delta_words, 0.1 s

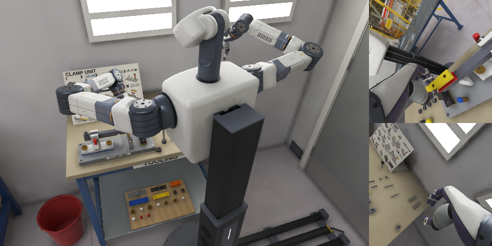R 201 629 1331, 0 100 1, -68 0 73, 36, tips 15 21 124, 24 72 125, 6 72 125, -10 40 66, -22 39 59. L -259 846 1046, 28 96 7, -30 1 95, 18, tips 15 -30 124, 24 -63 125, 6 -63 125, -10 -43 56, -22 -42 51. Base. Camera 1015, 1 63 77, 100 -2 0

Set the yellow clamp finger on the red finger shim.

R right 0 open 1t500499500m500500500l500500500 L right 1 down 2 near 1 cw 1 tipleft 1 close 15t503471488i498514495m499514494r500500500l500500500 B500500500
